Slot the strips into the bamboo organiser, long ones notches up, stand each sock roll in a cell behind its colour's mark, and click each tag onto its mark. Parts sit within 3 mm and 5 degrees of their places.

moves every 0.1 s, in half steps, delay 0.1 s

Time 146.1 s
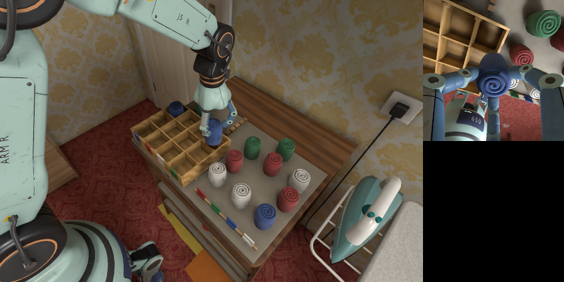C550 R502623369501600500560500420047t500469646i527515646m473515646e457513311

R419500559
R417500561
R420500560
R420500560
R419502562
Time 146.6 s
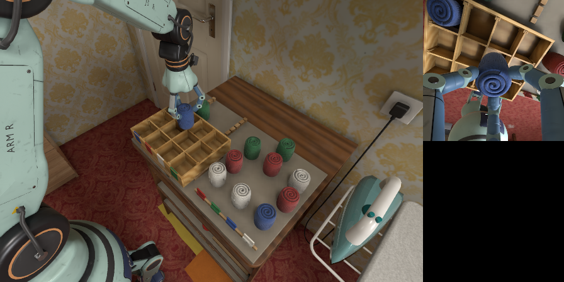C550 R480623386501600501560500420047t500469646i527515646m473515646e451514317

R424506558
R427512555
R434524548
R445538541
R465540527
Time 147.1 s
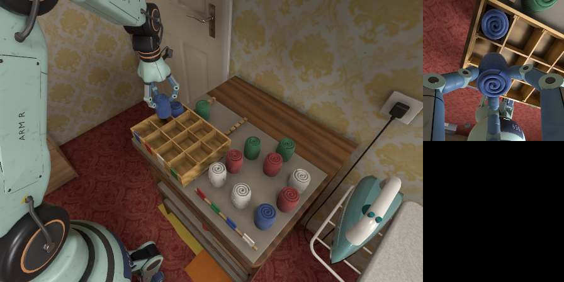C550 R459627401501600501560500420047t500469646i527515646m473515646e446517327

R484534511
R497520500
R500506500
hold
hold
R500518500
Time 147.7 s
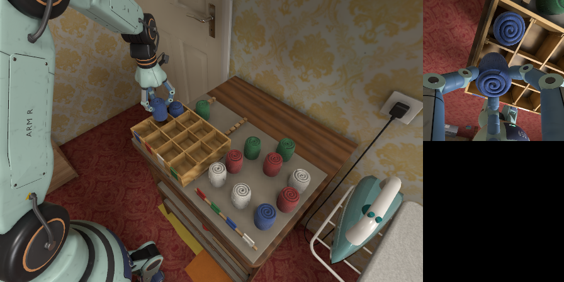C550 R456634403500600501560501420047t500469646i527515646m473515646e445521332

R500538500
R502552501
R502554501
R501546498
R500530497t500511497i485492495m515493495
